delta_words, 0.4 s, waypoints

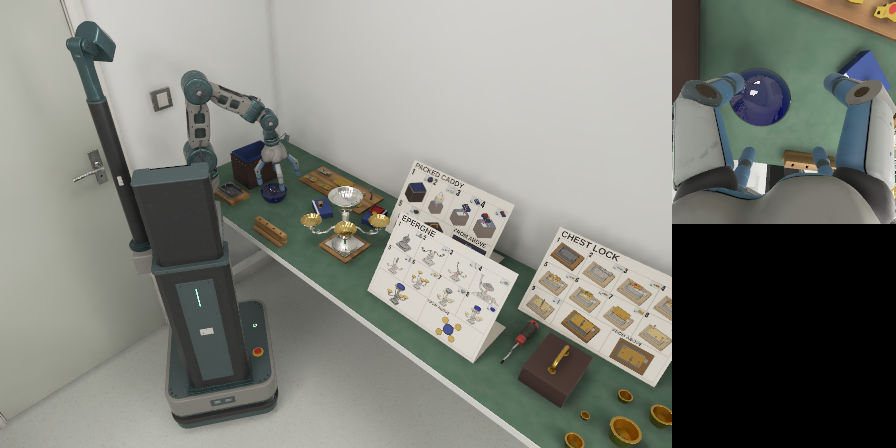R -237 1068 1682, 9 100 0, 26 -2 -96, 137, tips 0 -78 157, 78 0 157, 0 78 158, -78 0 158. Base. Camera 2001, 0 62 79, 100 0 0

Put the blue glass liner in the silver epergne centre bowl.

R left 30 down 28 away 26 tipleft 5 open 1t500499500i500500500m500501500r500500500 B500500500
